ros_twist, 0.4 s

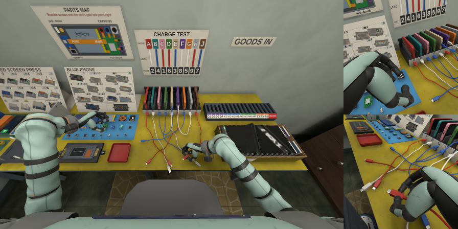R 283 -70 855, -42 41 -81, 79 61 -10, 3, tips 15 28 90, 15 48 92, 6 37 53. L 377 285 1012, 3 -57 -82, -100 -4 0, 14, tips 14 -21 91, 14 -58 91, 6 -37 62. Base. Head 0 49. Camera 97 0 1442, 62 0 -79, 0 -100 0

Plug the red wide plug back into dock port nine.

right_twist: {linear: {x: 0.053, y: -0.011, z: 0.060}, angular: {x: -0.14, y: 0.34, z: -0.61}}
right_gripper: {position: 0.000}
right_thumb: {thumb_x: 0.003, thumb_y: 0.002, thumb_z: -0.002}
right_index: {index_x: 0.000, index_y: 0.000, index_z: 0.000}
right_middle: {middle_x: 0.000, middle_y: 0.000, middle_z: 0.000}
left_twist: {linear: {x: 0.000, y: 0.000, z: 0.000}, angular: {x: 0.00, y: 0.00, z: 0.00}}
left_gripper: {position: 0.015}
left_thumb: {thumb_x: 0.000, thumb_y: 0.000, thumb_z: 0.000}
left_index: {index_x: 0.000, index_y: 0.000, index_z: 0.000}
left_middle: {middle_x: 0.000, middle_y: 0.000, middle_z: 0.000}
cmd_vel: {linear: {x: 0.000, y: 0.000}, angular: {z: 0.000}}
head: {pan: 0.00, tilt: 0.00}
